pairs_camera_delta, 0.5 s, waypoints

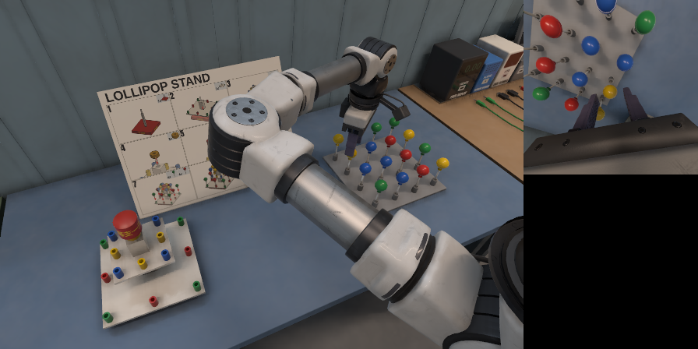R 224 -73 799, 2 69 72, -49 64 -60, 44. Base. Camera 636, -2 -70 -72

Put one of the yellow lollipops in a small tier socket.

position x=+0 y=+18 z=+19 rotation rx=-0.2 ry=+0.1 rz=+0.3 grip=-5 | base forward=+0 left=+0 turn_left=+0.0
